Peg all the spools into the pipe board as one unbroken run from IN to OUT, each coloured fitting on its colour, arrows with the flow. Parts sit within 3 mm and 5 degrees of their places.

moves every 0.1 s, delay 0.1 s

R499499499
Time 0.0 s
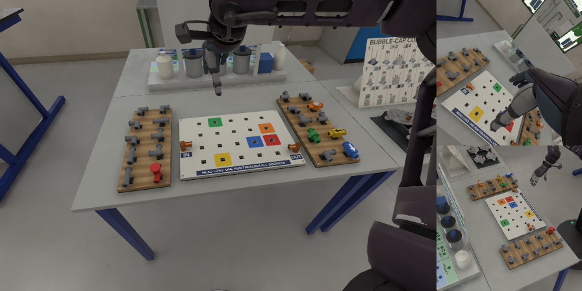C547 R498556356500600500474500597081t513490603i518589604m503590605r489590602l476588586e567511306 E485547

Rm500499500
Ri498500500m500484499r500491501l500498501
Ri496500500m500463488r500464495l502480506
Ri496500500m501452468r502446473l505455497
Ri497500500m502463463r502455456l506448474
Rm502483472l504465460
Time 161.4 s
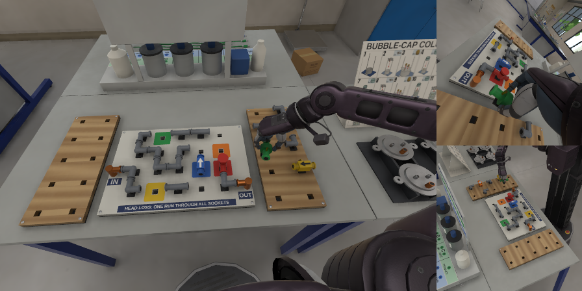C553 R532609336501600500402500520019t512517604i513559605m505537558r492534552l482534547e604551291 E482553

R448500519500520500500
R447500518500520500500
R447500519500520500500
R447500519501520501500
R448500518501520500500
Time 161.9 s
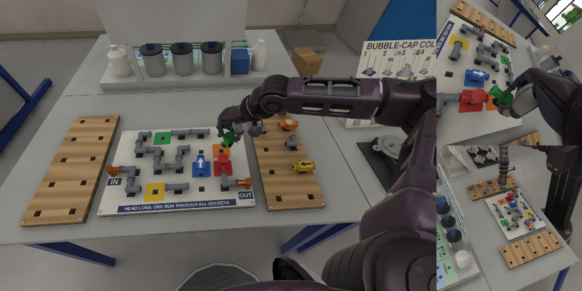C553 R506609345500600499415501552019t512517604i513559605m505537558r492534552l482534547e587552310 E482553

R449500518501520500500e447488531
R448501519500520500500e442486528
R448500519500520500500
R449501518500520500500
R449500519501520500500
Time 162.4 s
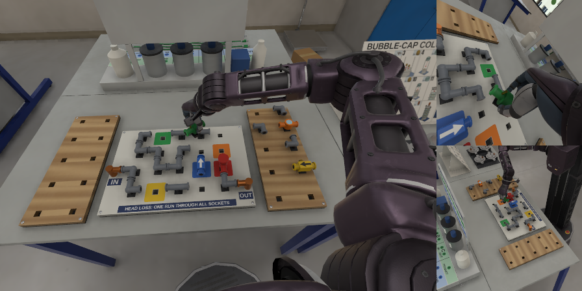C553 R480609355500600499437501578019t512517604i513559605m505537558r492534552l482534547e560550324 E482553

R449501518501520500500
R450507517500520500500
R455515516500520500500e435510496
R469525511500520499500e447516492
R482531506501519499500e461521490
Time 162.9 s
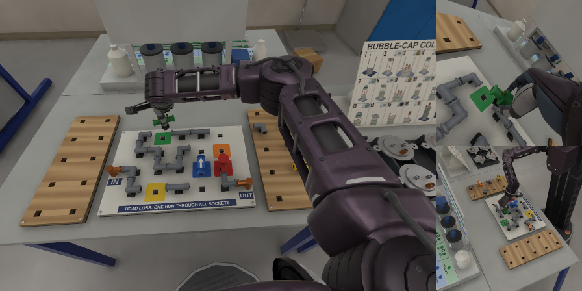C553 R455611364500600499467501594019t512517604i513559605m505537558r492534552l482534547e528554326 E482553

R493528501501517500500e475520492
R498520500501513500500e483513494
R500510499500508500500
hold
hold
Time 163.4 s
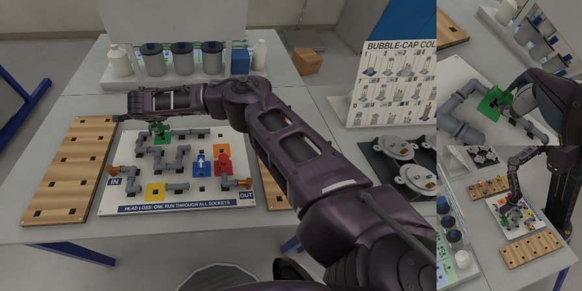C553 R450623366500600500492500600019t512517604i513559605m505537558r492534552l482534547e515561323 E482553

hold
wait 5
R500500499501500500500
R500501500501500499500
R500502500501500499500
R499504499
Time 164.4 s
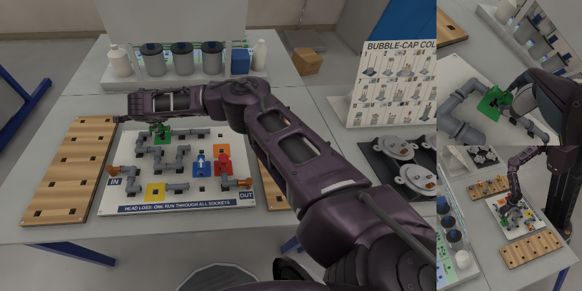C553 R450623366501600500493500600019t512517604i513559605m505537558r492534552l482534547e515561323 E482553

R499505498
R500505499
R500505499
R500505499
R499505499
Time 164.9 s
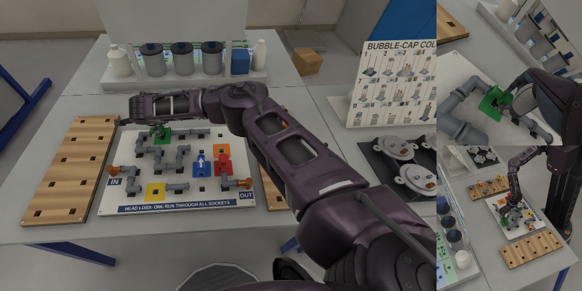C553 R450626366501600501493499600019t512517604i513559605m505537558r492534552l482534547e514563322 E482553

R499503499
R499502499
R500502499
R500503499
R500504499
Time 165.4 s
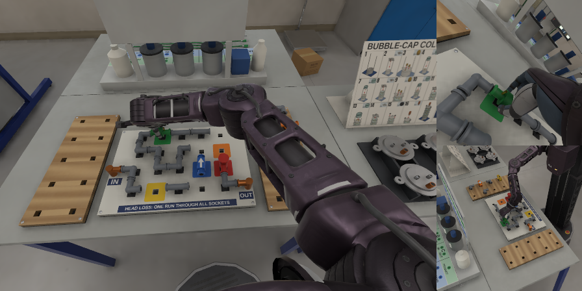C553 R450628366501600501493499600019t512517604i513559605m505537558r492534552l482534547e514564322 E482553

R500504499
R500503499
hold
R500499499t501504500
hold
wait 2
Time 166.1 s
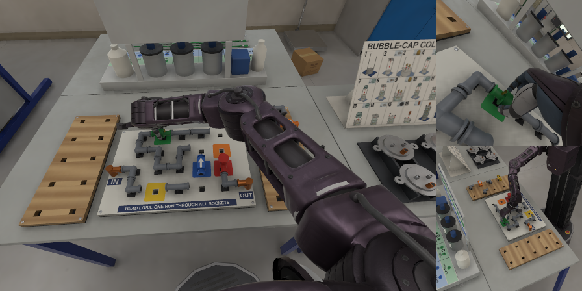C553 R450629366501600501493499600019t513516605i513559605m505537558r492534552l482534547e514565322 E482553

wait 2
R499500499t500503500i500497500
R499501499t500501500i500499500
Rt500499500i500501500
R500500499t500497500i500504500
R500496499t500495500i500507500
R500491499t500490500i500511500m500500502r500500502l500500501
R500483499t500494500i500508500m500500503
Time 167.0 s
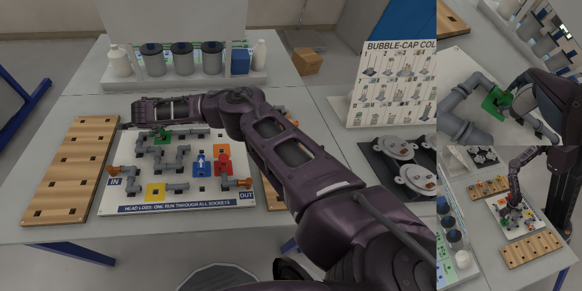C553 R450629366501600501493499600024t512514605i513563606m505537558r492534552l482534547e514565321 E482553

R501477499l500499502
R511477502500503500500m500500502r500500502l500500501
R524482506500506500500
R539489511500508500500l501500501e530485509
R549496513500509500500e534484509
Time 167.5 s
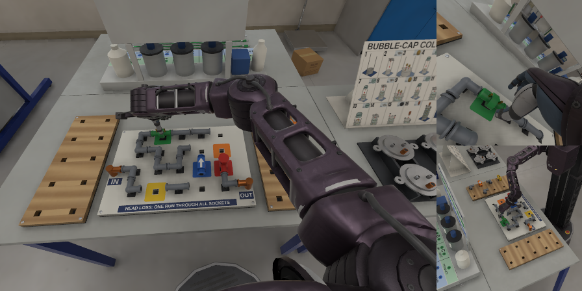C553 R455620368501600501497499600033t512508605i512570606m505537562r492534555l482533549e519560324 E482553

R553499515500509500500e537488507
R554499515500510500500e539495504
R554499514500510499500e537497502
R553499514500510499500e537496499
R553499514500509500500e536498498
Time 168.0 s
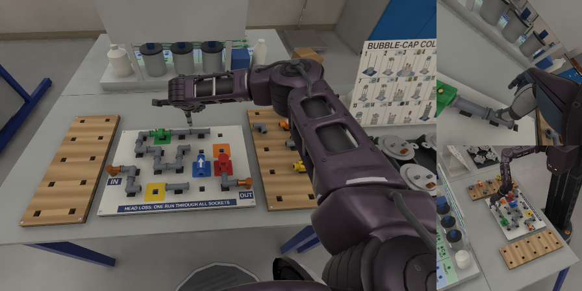C553 R481619376500600501514499599033t512508605i512570606m505537562r492534555l482533550e538555327 E482553

R553499515500509500500e535497496
R553500515500510500500
R553499515500510500500
R553500514500510500500
R553499514500510500500
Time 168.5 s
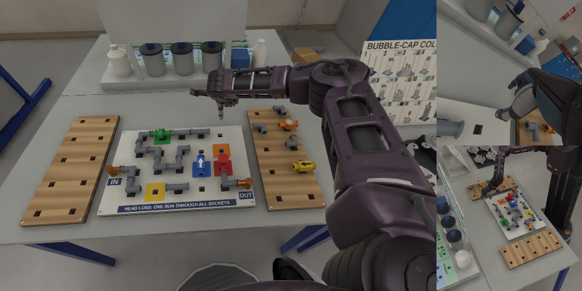C553 R511619385500600501532499595033t512508605i512570606m505537562r492534555l482533550e559554324 E482553

R554499515500510500500e524498492
R553499515500509500500e520496493
R553499515500509499500e518501493
R553499514500510499500
R553499514500510500500
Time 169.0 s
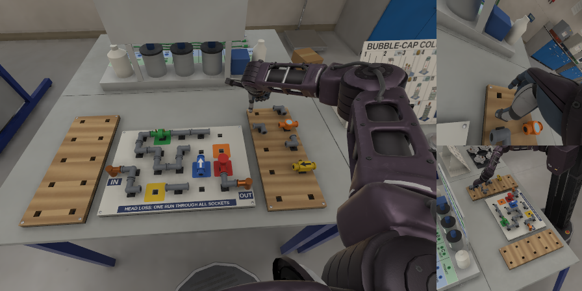C553 R536619392500600500546500589033t512508605i512570606m505537562r492534555l482533550e567554321 E482553

R552499514500510500500
R545504512500510500500
R536509510501509500500
R522512506501508500500
R511512502501506499500
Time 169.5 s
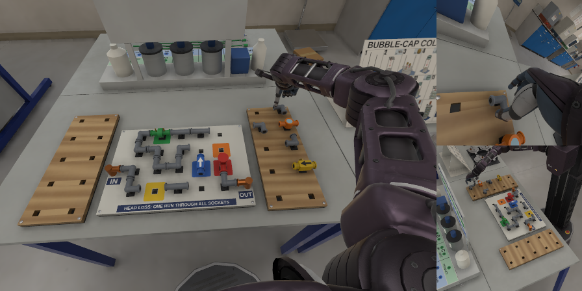C553 R562621400499600500562501579033t512508605i512570606m505537562r492534555l482533550e570557320 E482553

R502507500500504499500
R500502499
hold
hold
hold
hold
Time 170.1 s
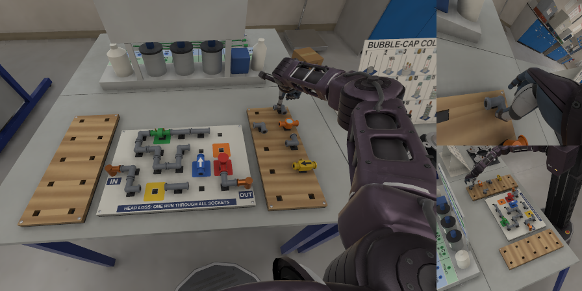C553 R563624400500600500565500576033t512508605i512570606m505537562r492534555l482533550e569559320 E482553

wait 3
R499506499t500504500i500496500
R499512498
R499513498t500504500i500496500
R499510498t500504500i500495500
Rt500504500i500495500
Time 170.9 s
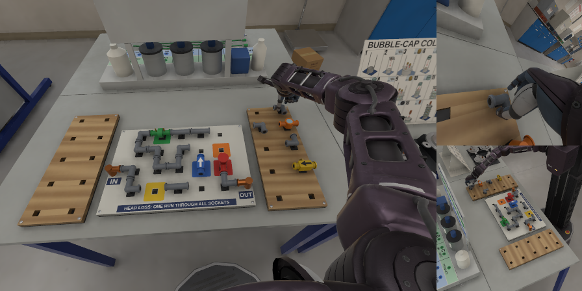C553 R563629400500600500565500576027t513512605i513566606m505537562r492534555l482533550e567562320 E482553

R500501499t500504500i500494500
Rt500504500i500494500
Rt500504500i500494500
Rt500504500i500494500
Rt500505500i500494500
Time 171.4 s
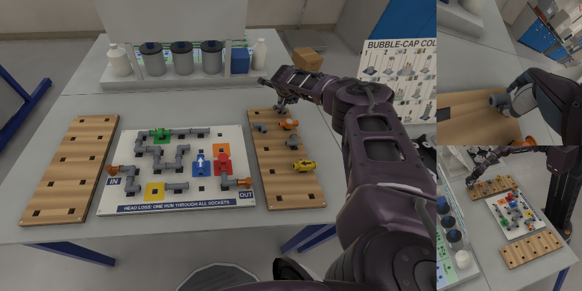C553 R563629400500600500566500576018t513517605i513558606m505537562r492534555l482533550e567562320 E482553

Rt500505500i500494500
Rt500505500i501493500
Rt500503499i500495498
Rm500500499r500500499l500500499
R499496499i500496498m500500498r500500498l500500498
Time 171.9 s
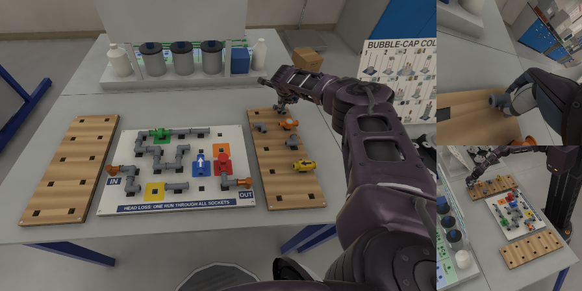C553 R563629400500600500565500576014t513519605i513554606m505537562r492534555l482533550e567562320 E482553

R499490499i500497499e501491500
R499483499e504489499
R499477498e507486498
R494471495
R485468492
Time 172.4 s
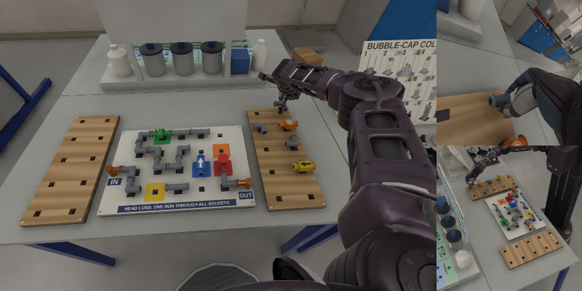C553 R563623400500600500566500576014t513518605i513554605m505537560r492534553l482533548e569559320 E482553

R470476485
R457486478
R450494475e494491503
R447497474e486485507
R447499473
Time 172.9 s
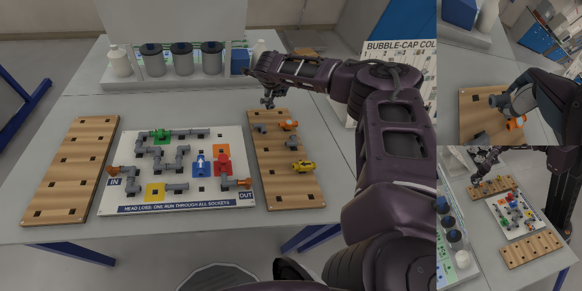C553 R545615391500600500565500576014t513518605i513554605m505537560r492534553l482533548e570552320 E482553

R447500473
R448500473499500501500
R448500474
R448500474
R449501474e446458507
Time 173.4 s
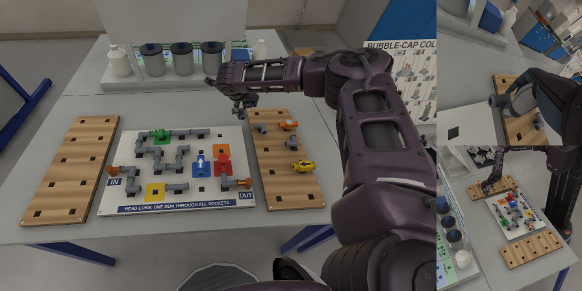C553 R515615376499600500565501576014t513518605i513554605m505537560r492534553l482533548e555546325 E482553

R459510478e449467504
R471516485e463490502
R484521491
R494517496
R498509498
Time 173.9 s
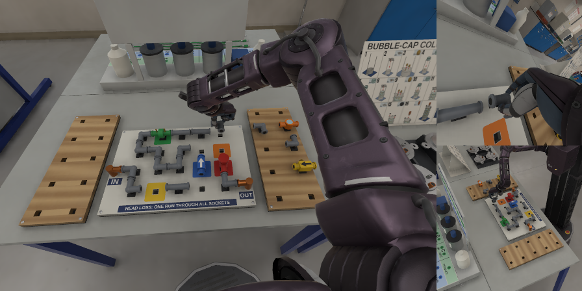C553 R503622370500600499566501575014t513518605i513554605m505537560r492534553l482533548e539540327 E482553

hold
hold
hold
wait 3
R500500500499499501500
R501501500498498503500
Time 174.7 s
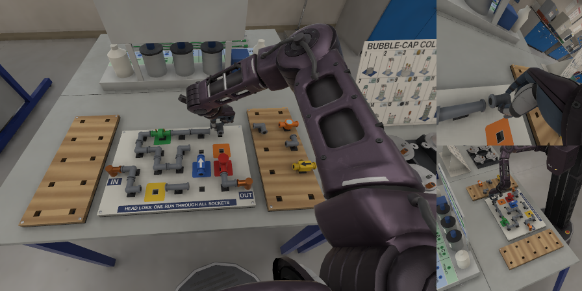C553 R502623369499600499565501576014t513518605i513554605m505537560r492534553l482533548e538542327 E482553

R501503500
R500505499
R499505499
R499505499
R499505499
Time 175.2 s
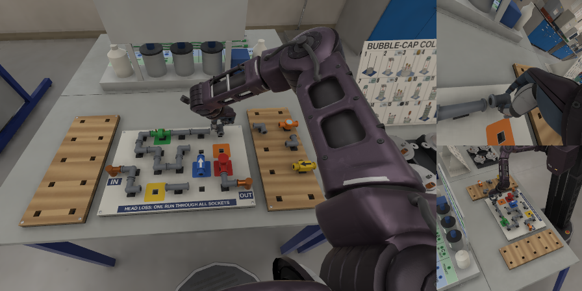C553 R503625370497600497564504577014t513518605i513554605m505537560r492534553l482533548e540543327 E482553

R499505499
R499504499
R499502499
R500502499
R500502499
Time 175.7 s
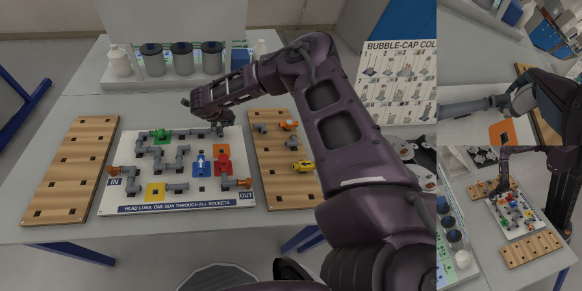C553 R502628370497600497564504577014t513518605i513554605m505537560r492534553l482533548e539545327 E482553

R500503499
R499504499
R499504499
hold
hold
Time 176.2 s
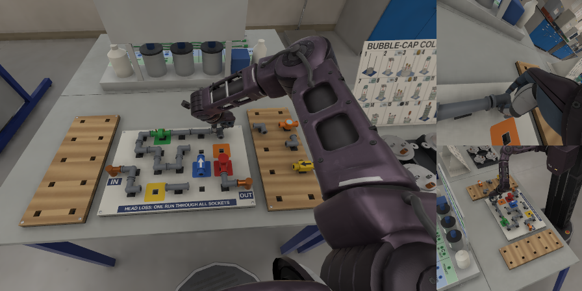C553 R503630370497600497564504577014t513518605i513554605m505537560r492534553l482533548e539547327 E482553

hold
R499500498t500502500i500499500
R499501499t499500500i500499500
Rt500498500i500502500
R500499499t500496500i500504500
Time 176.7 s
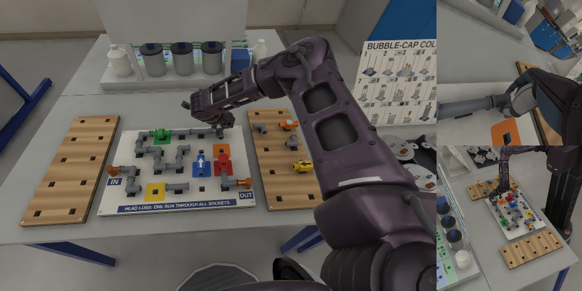C553 R502630370497600497564504577015t512518605i513554605m505537560r492534553l482533548e539547327 E482553

R500496499t501490500i500514500m500500501r500500501l500500501
R500490499t501490500i500515500
R499483499t500494500i500511500m500500502r500500502
R501477499l500500501e504484499
R512476500t500501500
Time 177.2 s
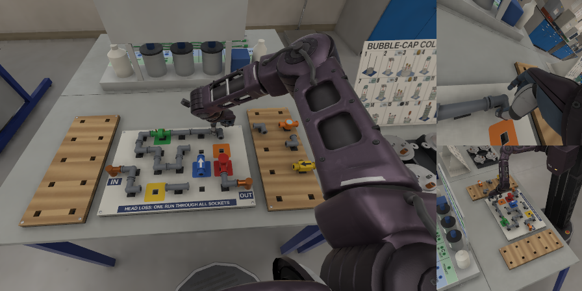C553 R502627370497600497564504577032t513508605i513569605m505537561r492534554l482533549e540545327 E482553

R525479502500501499500l500500501
R541487505501501499500
R551495507e539493493
R556499507501500499500e540495491
R555500507e542503489
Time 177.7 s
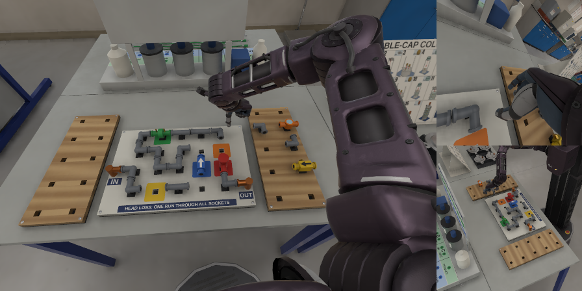C553 R518619372497600498565503576031t513509605i513570606m505537562r492534555l482533550e553538325 E482553

R549504506501501498500e540511488
R540509505e531515490
R525512503e519517494
R511512501501500499500e508515498
R503508499
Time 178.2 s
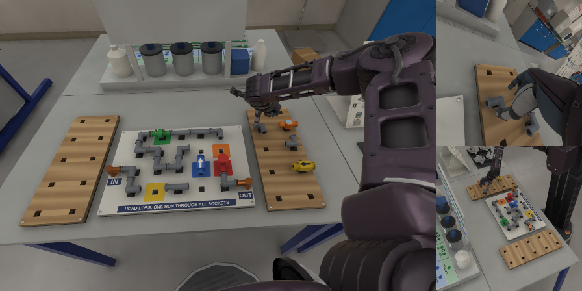C553 R540622376499600499565501576031t513509605i513570606m505537562r492534555l482533550e569543320 E482553

hold
hold
hold
hold
R499507499t500504500i500496500
R499513499
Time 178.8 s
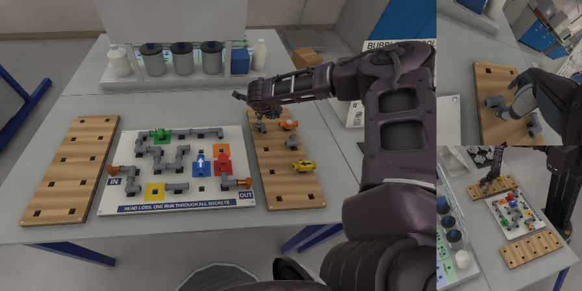C553 R541624376500600500565500576031t513509605i513570606m505537562r492534555l482533550e570545320 E482553

R499514499t500505500i500495500
R499509499t500504500i500495500
R500505499t500504500i500495500
Rt500504500i500494500
Rt500504500i500494500
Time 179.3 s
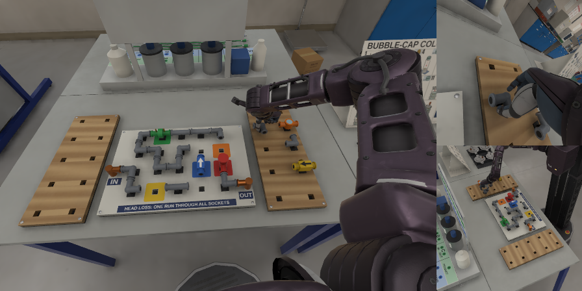C553 R541630376500600500565500576022t513515605i513563606m505537562r492534555l482533550e569548321 E482553

Rt500505500i500494500
Rt500505500i500494500
Rt499505500i500494500
R499499499t500501499i500498499
Rt500503499i500496499m500500499r500500499l500500499
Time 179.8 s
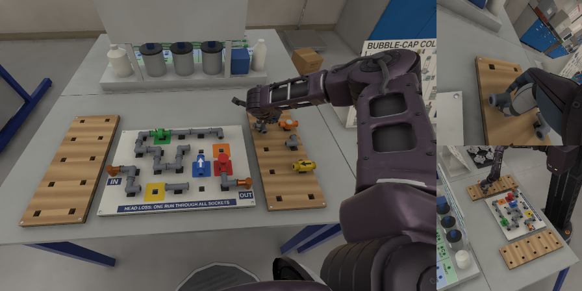C553 R541630376500600500565500576014t513520605i513556606m505537562r492534555l482533550e569548321 E482553

Rm500500498r500500498
R499498499t500506499i500495499l500500498
R499495499m500500498r500500498
R500491499
R500484499
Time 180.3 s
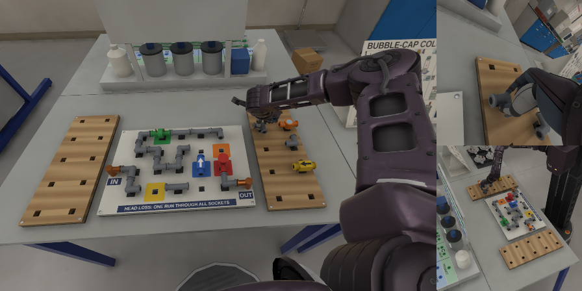C553 R541629376500600500565500576013t513520604i512555606m505537560r492534553l482533548e569548321 E482553

R499477498
R494472496
R488470494
R474476488
R461485482e480491508
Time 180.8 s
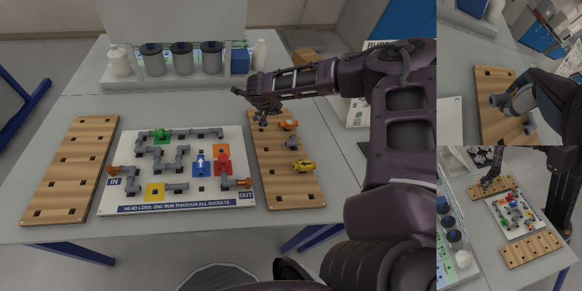C553 R539618375500600500565500576013t513520604i512555606m505537559r492534553l482533548e571542319 E482553

R453494479e468486511
R452498479e461482511
R453499479e455483510
R453499478499501500500e453483507
R452499477e451485504
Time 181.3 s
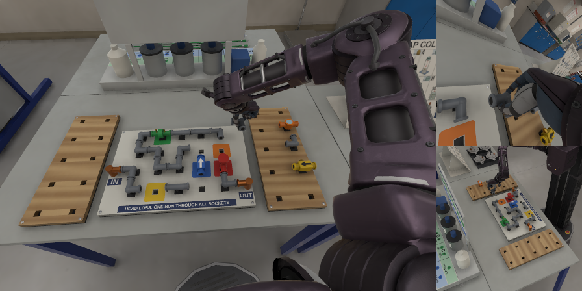C553 R517615365500600500565500576013t513520604i512555606m505537559r492534553l482533548e555535324 E482553

R453499478e450487501
R453501478e453493499
R455503479e455497497
R463512482e463507498
R473519488e472513499
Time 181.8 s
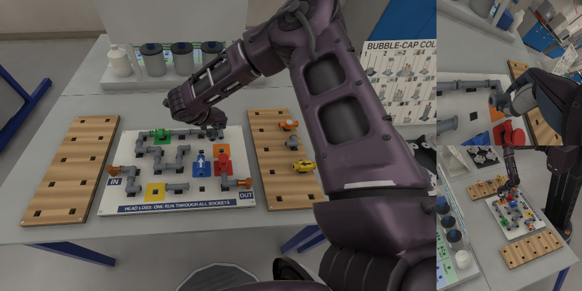C553 R494615354500600500566500575013t513520604i512555606m505537559r492534553l482533548e530530324 E482553

R485520493
R494515496
R499508498500499501500
hold
Rt501504499
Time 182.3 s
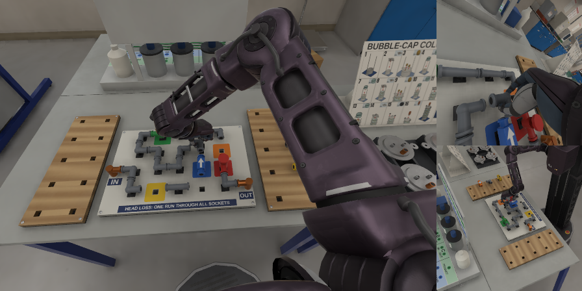C553 R486623351500600499566501575013t513520604i512555606m505537559r492534553l482533548e522536324 E482553

hold
hold
hold
R500501499501500501500
R500503500
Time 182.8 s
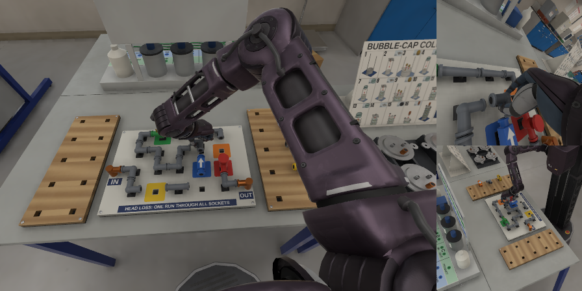C553 R486624351499600499565501576013t513520604i512555606m505537559r492534553l482533548e522536324 E482553

R500504499
R499505499501500500500
R499505498
R499506498
R499505498
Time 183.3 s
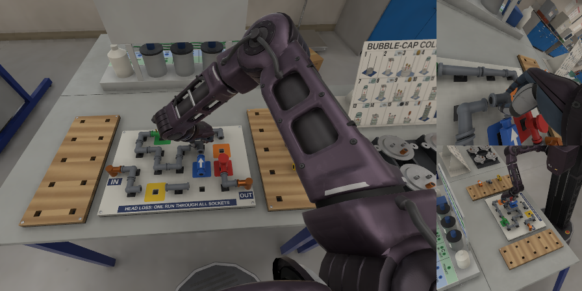C553 R486626351498600501565501576013t513520604i512555606m505537559r492534553l482533548e522538325 E482553

R499505499
R499503499
R500502499
R500502499
R500503499
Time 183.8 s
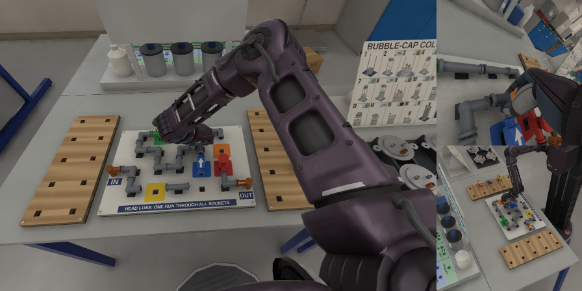C553 R486628351498600501565501576013t513520604i512555606m505537559r492534553l482533548e521540325 E482553

R499504499
R499504499
R499503499
hold
hold
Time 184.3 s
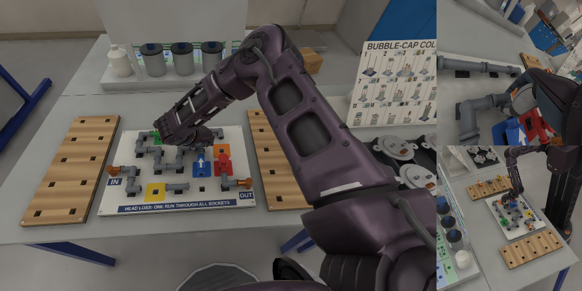C553 R486630351498600501565501576013t513520604i512555606m505537559r492534553l482533548e521541325 E482553

hold
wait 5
R500500499t500503500i501497500
R500501499t500501500i500499500
Rt500498500i500502500
R500500499t500497500i500504500
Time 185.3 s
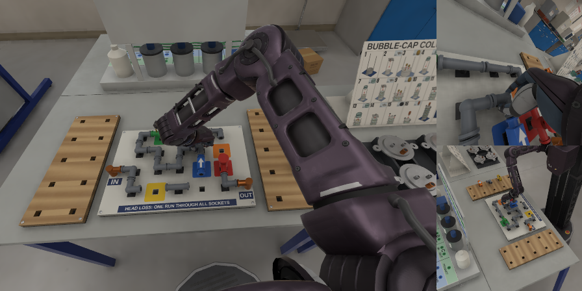C553 R486631351498600501565501576015t513519605i513555606m505537559r492534553l482533548e521542325 E482553

R499496499t500493500i500510500
R499490499t500483500i500518500m500500502r500500501l500500501
R499483499t500488500r500500502
R501477499m500500502
R511476502500496500500t500499500r500500502l500500501
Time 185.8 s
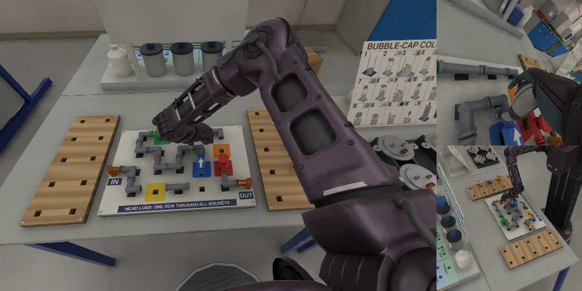C553 R486625351498600501565501576038t513505605i513573606m505537561r492534554l482533549e523538325 E482553

R523479506500492500500m500500501
R537487512500489500500e539481500
R547494515500488499500e547487499
R552498516500487499500e560500498
R553500516500487500500i500499500e570513495
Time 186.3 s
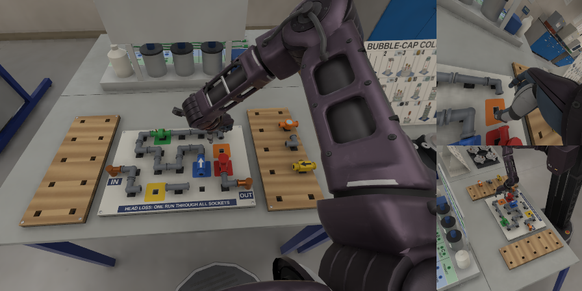C553 R503619357499600500552501585038t513505605i513574606m505537562r492534555l482533550e538530325 E482553

R553500517500487500500e573520489
R553500517500487499500e571522482
R553499517500487499500e566524476
R553499517501487500500e561525471
R553499517501487500500e554523468
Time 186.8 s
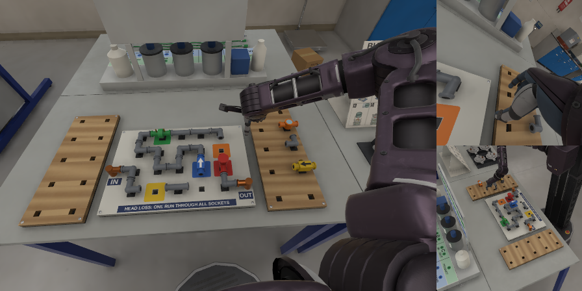C553 R530619366499600499531501595037t513505605i513573606m505537562r492534555l482533550e572539319 E482553

R554499517500487499500e545521468
R553499517500487499500
R552501517501487499500
R545505514501486500500
R536509511500487500500
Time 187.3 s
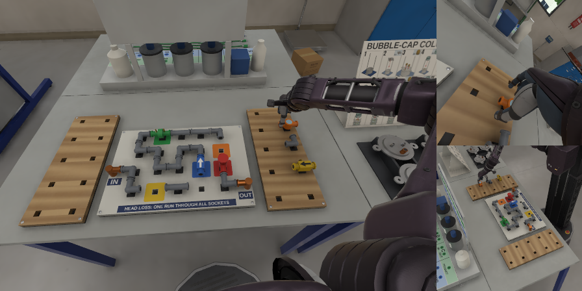C553 R557619375500600500508500600037t513505605i513573606m505537562r492534555l482533550e593548304 E482553

R522512507500489499500
R510512503501491499500
R502508500
hold
hold
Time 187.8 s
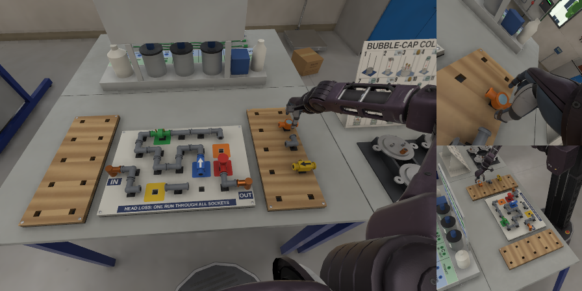C553 R565625378500600500493500600037t513505605i513573606m505537562r492534555l482533550e595550302 E482553

hold
hold
R499506500t500503500i500497500
R499512500
R499513499t500503500i500497500
R499509499t500503500i500496500
